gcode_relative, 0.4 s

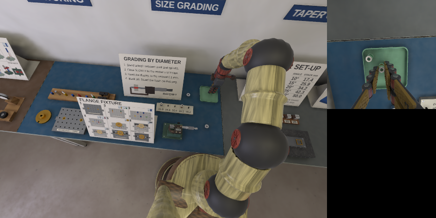R 665 26 49, 0 1 -100, -99 -16 0, 15. Camera 38 208 941, 40 11 -91, 27 -96 0

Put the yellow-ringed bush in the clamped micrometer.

G91 G1 X-1.2 Y1.4 Z30.6 A0.0 B0.0 C0.0 S0.1
